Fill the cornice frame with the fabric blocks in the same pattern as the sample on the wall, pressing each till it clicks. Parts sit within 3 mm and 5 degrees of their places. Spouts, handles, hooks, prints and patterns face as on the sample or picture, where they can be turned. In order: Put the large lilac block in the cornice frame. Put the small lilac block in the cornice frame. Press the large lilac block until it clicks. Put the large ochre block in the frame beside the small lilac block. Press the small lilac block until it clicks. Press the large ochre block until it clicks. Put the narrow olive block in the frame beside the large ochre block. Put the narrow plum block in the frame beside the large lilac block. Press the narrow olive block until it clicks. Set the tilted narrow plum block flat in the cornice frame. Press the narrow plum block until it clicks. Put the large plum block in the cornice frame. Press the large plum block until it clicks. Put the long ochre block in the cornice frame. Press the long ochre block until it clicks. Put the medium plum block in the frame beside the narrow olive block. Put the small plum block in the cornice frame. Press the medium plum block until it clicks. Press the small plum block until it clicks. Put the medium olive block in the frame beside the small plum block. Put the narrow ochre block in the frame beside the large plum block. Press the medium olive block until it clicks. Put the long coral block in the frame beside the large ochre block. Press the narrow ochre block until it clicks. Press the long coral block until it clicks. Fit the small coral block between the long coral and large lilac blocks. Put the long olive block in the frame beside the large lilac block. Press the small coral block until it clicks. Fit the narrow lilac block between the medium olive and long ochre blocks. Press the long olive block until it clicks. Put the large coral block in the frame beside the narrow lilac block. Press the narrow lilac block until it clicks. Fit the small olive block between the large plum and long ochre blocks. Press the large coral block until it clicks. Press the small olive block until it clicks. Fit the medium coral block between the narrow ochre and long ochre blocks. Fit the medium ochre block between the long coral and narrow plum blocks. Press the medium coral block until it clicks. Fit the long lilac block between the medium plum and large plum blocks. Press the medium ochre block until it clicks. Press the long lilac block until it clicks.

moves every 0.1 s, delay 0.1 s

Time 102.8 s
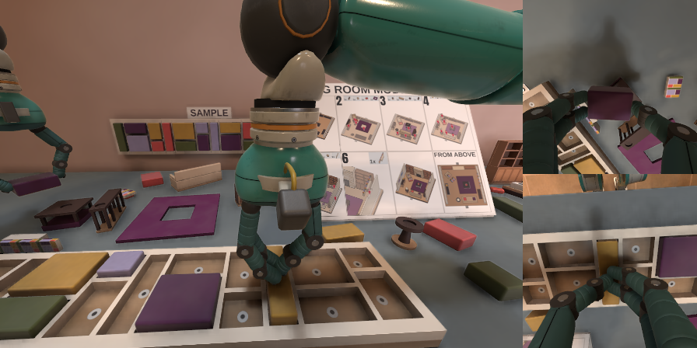C519 R505542293500600500400500497000t500496644i512504646m488502646e579489299 L391530332500600500549500587052t500535645i512466647m488466646e383455260

R501514500
R501513500
hold
hold
Rt500511495
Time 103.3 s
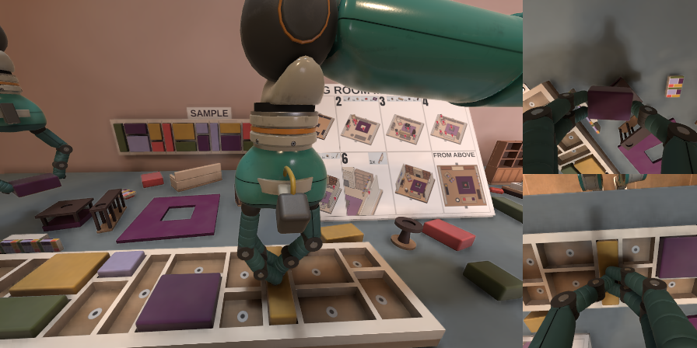C519 R505543293500600500400500497000t500497643i512503645m488502645e579489299 L391531332500600500549500587052t500535645i512466647m488466646e383455261

R502510500t500510495i500493497
R503492499t500500499i500502500m500502500
R508472498t500480502i500518502m500521502
R523463497501501500500t500471503i500532502m500526502
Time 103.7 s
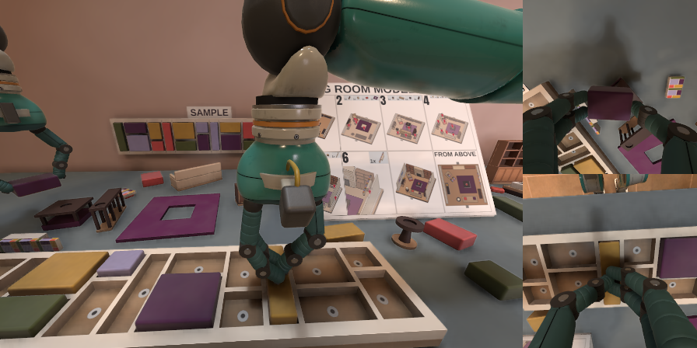C520 R506540292500600500400500497000t500496643i512504645m488503646e579488299 L391531332500600500549500587052t500535645i512466647m488466646e383455260

R541471494t500472502m500530501
R552485491500501500500t500479500i500520500m500521500
R554493491499501500500t500489499e556483475
R548498493
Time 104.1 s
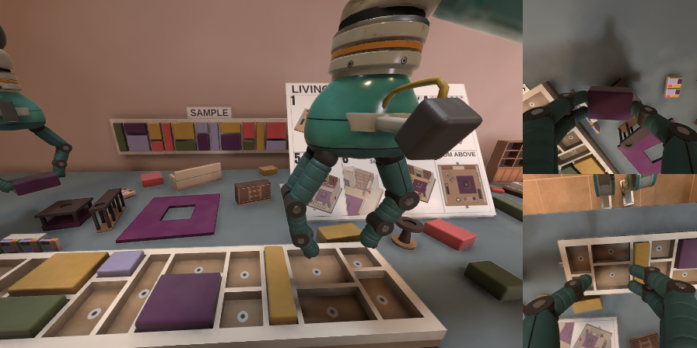C519 R524530289500600501400500498051t500465646i512534647m488534647e594480295 L391530332500600500549500587052t500535645i512466647m488466646e383455260

R540499494
R531500494500501499500
R524499496
R513500498
